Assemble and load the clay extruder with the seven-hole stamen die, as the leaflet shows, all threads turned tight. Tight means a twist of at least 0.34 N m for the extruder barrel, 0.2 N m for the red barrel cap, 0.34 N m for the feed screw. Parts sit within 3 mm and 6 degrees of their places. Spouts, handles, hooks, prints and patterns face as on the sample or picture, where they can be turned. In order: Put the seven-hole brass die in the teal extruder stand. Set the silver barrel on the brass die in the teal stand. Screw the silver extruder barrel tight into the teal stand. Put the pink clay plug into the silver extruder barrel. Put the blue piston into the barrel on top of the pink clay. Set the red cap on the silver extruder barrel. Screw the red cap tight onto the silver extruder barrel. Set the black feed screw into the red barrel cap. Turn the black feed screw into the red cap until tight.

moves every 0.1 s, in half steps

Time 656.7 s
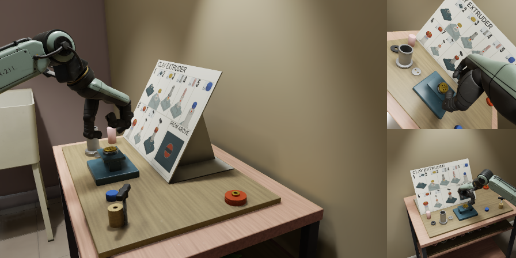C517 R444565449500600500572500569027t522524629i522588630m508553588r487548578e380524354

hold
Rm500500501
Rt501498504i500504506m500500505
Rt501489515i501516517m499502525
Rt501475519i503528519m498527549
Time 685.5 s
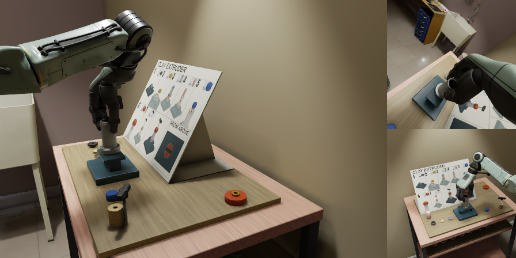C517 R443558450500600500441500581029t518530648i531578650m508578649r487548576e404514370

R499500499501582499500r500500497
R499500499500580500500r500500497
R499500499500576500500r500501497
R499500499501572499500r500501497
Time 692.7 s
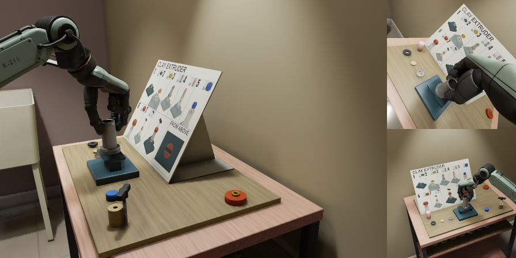C517 R443558450500600500565500576028t519531649i531578650m508578650r487551568e381524355

R497500500499564499500
R499500501499566499500
R497498500499568499500
R499500501497572500500
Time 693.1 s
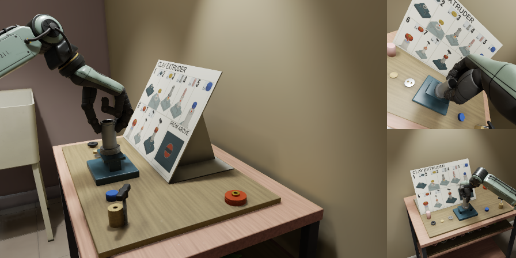C517 R443558450500600500593500536028t519531648i532578651m508579650r487551568e380523360

R499500501499576501500
R499498501499580501500
R499500501497582500500
R497500503497584500500
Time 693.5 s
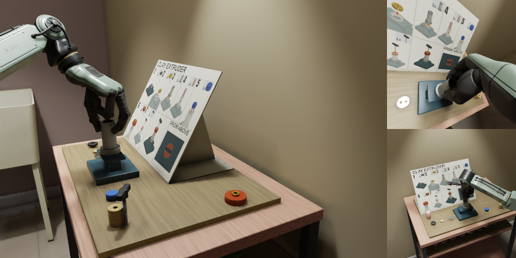C517 R443558450500600501597500477028t519531648i532578650m508578649r487551568e383518373

R497498503497582500500
R499498501497562500500
R499498501499528501500
hold
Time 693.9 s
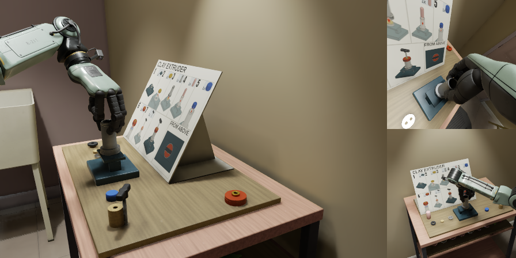C517 R443558450500600500579500438028t519531648i532578650m508579650r487551568e386512385

hold
R499498501499498501500t502508499i499494499m500497499r500501499
R499498501499496501500t500502500i500498500m500499500r500501500
R499498501500490500500t499500500i500501500m500501500r500499500
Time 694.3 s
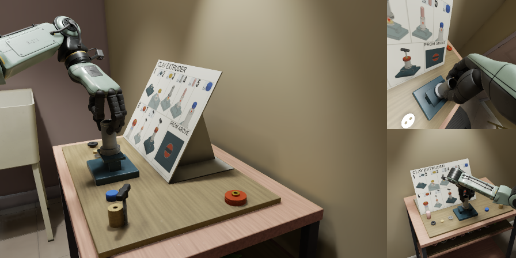C517 R443558450500600499579500439029t520531649i532579651m508579650r486552568e387512385

R499500501500480500500t500499500r500499501
R499500501500456500500m500501500
R500500500500432500500t500498500i500500499
R500500500500422500500t500496500i500503500m500503500
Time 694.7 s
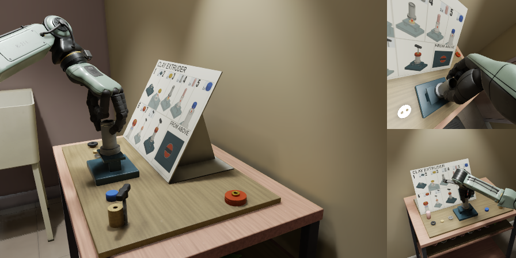C517 R443558450500600499595500467032t520530649i532580651m507581650r487551568e383517377

R500500500501420499500i500504500m500504500
R499500499503422500500t500498500m500504499
R500500497501424501500i499503500r500499503
R501500499500428500500i499502499r500499506
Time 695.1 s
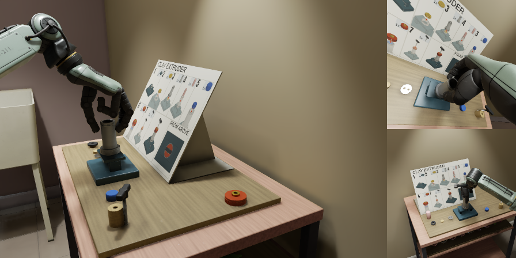C517 R442558450500600499596501526039t519527649i532585651m507585649r487550569e380522363

R500502500501432499500m501500500r500498508
R500502500503434500500r500499507
R500502497501436501500r500499505
R500500497500438500500t500501500i500499500r500500503
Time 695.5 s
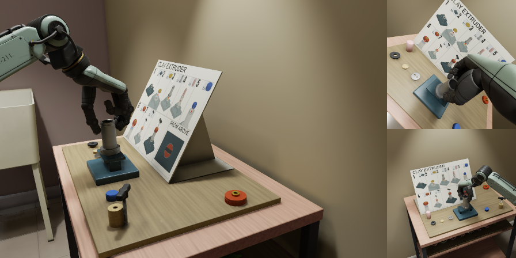C517 R443558450501600500571500570040t519526649i531586650m508585649r487548578e380524356

R500502500500438500500
R500502500501436501500
R501500499500436503500
R501500499499436501500
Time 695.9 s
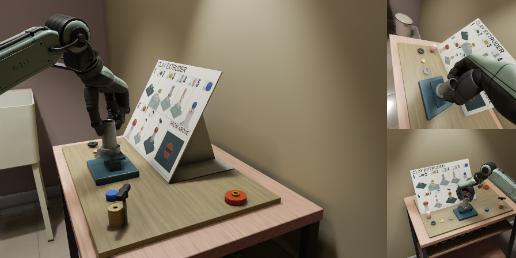C517 R442558450501600500531500595039t519527649i531585650m508585649r487548579e385523356

R500500500500434500500
R500502500501430501500
R500500500499426501500
R503500500499422501500
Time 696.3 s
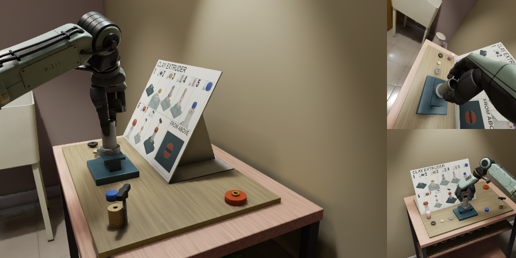C517 R442558450501600500478500598039t519527649i531585650m508585649r487548579e394520362

R503500500499420501500
R500500500499420501500
R500500500499422501500
R500498500499420501500
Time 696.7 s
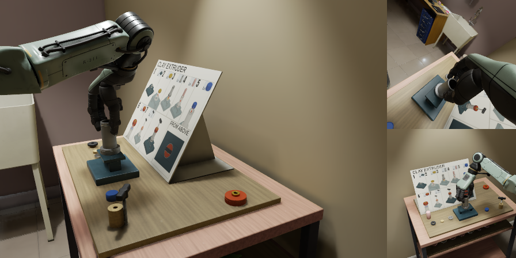C517 R443558450501600501427500568039t519527649i531585650m508585649r487548579e407512373

R499498499499424501500t500502500i500499500m500499500
R500498500497446500500t500505500i500496500m500496500
R500500500497472500500t500505500i500496500
R499500499500486500500t500499500i500496500m500496500
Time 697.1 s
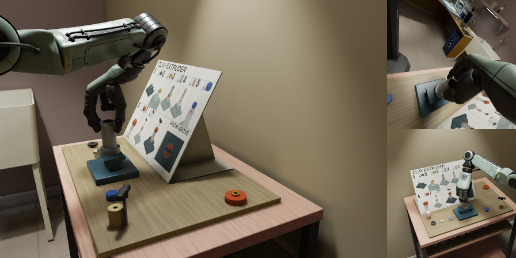C517 R443558450500600500405500533033t520530649i531582650m508582649r487548579e414503383

R499498499500494500500i500496500m500496500
R499500499499504499500i500496500m500496500
R500500500500516500500i500496500m500501500
R500500500500542500500t500505500i500499500m500499500
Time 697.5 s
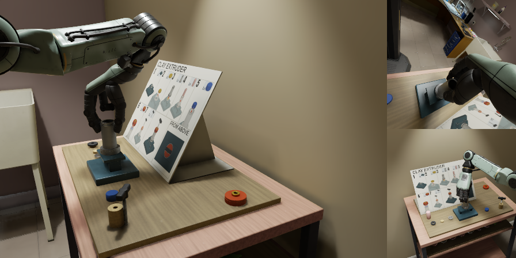C517 R442558450500600501406500535032t519527649i531578650m508579650r487548579e413504382

R501500499500568500500t501511498i499497499m500497499r500500498
R501502499500582500500t501516496i499494498m499494498r500500496
R500500500500584500500t502516496i498492498m499493498
R499500501500582500500r500500496
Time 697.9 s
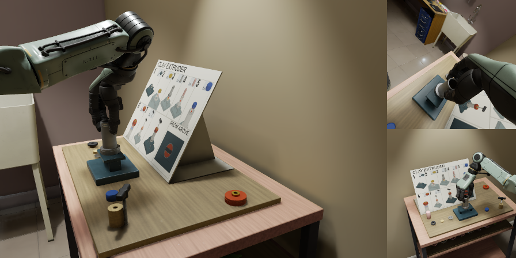C517 R443558450500600499440500580028t519531648i531578650m508579649r487549576e404514370

R499500501501582499500t502516497i498490498m500492498r500500497
R499500499501580499500r500500497
R499500499501576499500t502516496i499491497r500501497
R500500500501572499500
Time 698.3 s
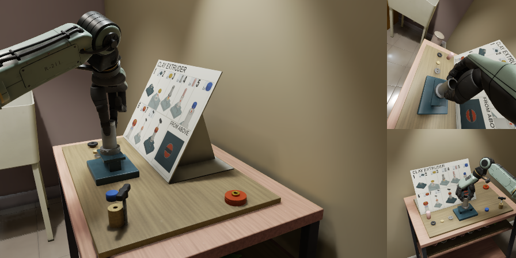C517 R443558450500600500496500600028t518531649i531578650m508578650r487549572e391521360

R500500500500568500500t503516496r500501497
R499500499499566499500
R497500500500566497500r500501497
R497500500500564497500
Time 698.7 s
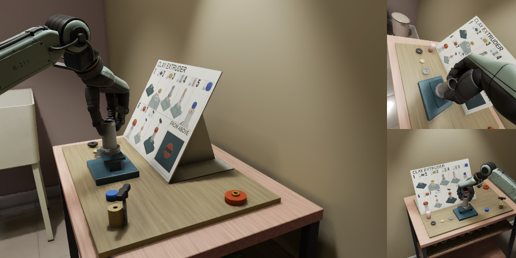C517 R443558450500600500545500589028t518531649i531578650m508578650r487550569e383524355

R499500499499562499500
R500500500500564500500r500501499
R499500501500564500500
R497500500499566499500
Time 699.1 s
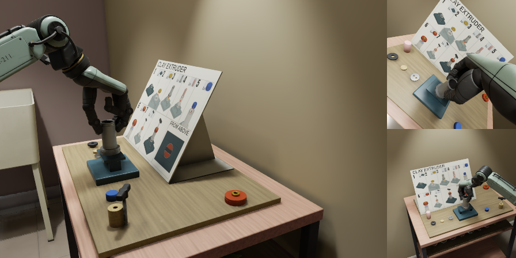C517 R443558450500600501581500558028t519531649i531578650m508578650r487551567e380524356

R497500500497568500500
R499500501497572500500
R499500501497576500500
R499500501499578499500
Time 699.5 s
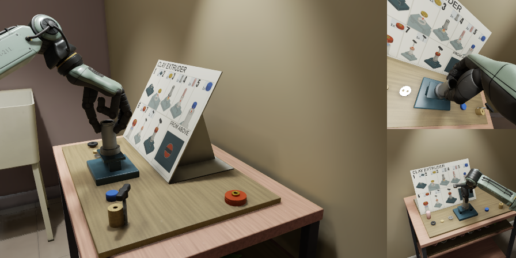C517 R443558450500600500600500508028t519531648i531578650m508578650r487551567e381521366

R499500501497582500500
R499500501499584501500
R499500501499582501500
R497500500497560500500
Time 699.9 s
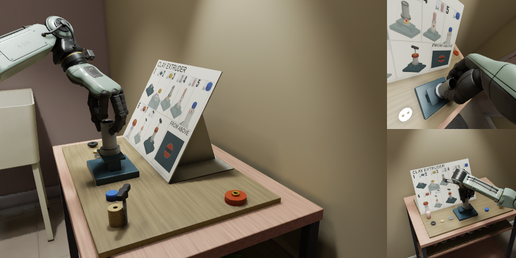C517 R443558450500600501586500448028t519531648i531578650m508578650r487551567e385514382

R499500501497528500500
hold
hold
R499500501499498501500t502511498i499494499m500494498
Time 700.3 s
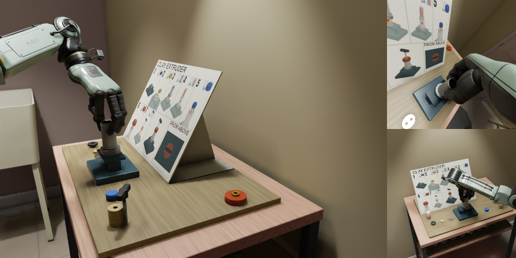C517 R443558450500600500578500438028t519531648i531578650m508578650r487551567e387512386

R499500501499494501500t500503499i500498499m500498499
R499500501500488500500t500499500i500501500m500501500
R499500501500480500500
R499500501500454500500t500499500m500501500
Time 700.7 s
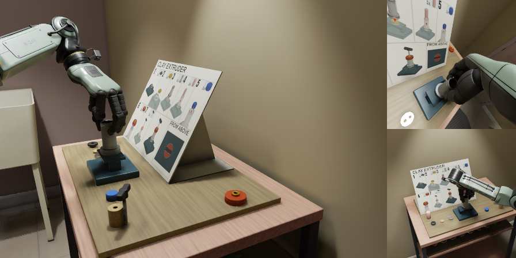C517 R443558450500600500584500445031t519530649i531580650m508580650r487551567e386513384

R500500500500428500500t500499500i500501500m500501500
R499500499500418500500t500497500i500503500m500503500
R499500499500418500500t500496500i500504500m500504500
R500500500503420500500
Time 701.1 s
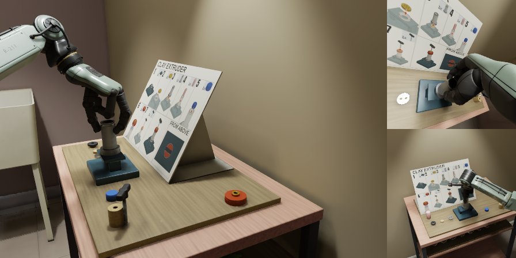C517 R442558450500600499600500500036t519528649i531583650m508583650r487551567e381520369

R501500499503426500500t500499500m500502500r500499503
R500500497500430500500r500499506
R499502499500434500500r500499506
R500502500503436500500r500499507
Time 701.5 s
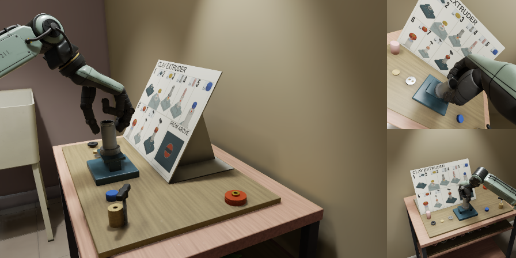C517 R442558450500600499585500552039t519526649i531584650m508585650r487550572e380523358

R500500500501436501500r500499506
R501500499501438501500r500498505
R501502499501438501500r500499503
R500502500500436500500
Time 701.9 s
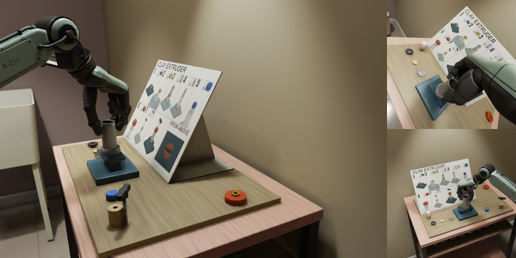C517 R443558450501600500552500586039t519527649i531584650m508585650r487548579e382524355

R500500500500436500500
R501500499501434501500
R501500499500432503500
R501500499499430501500
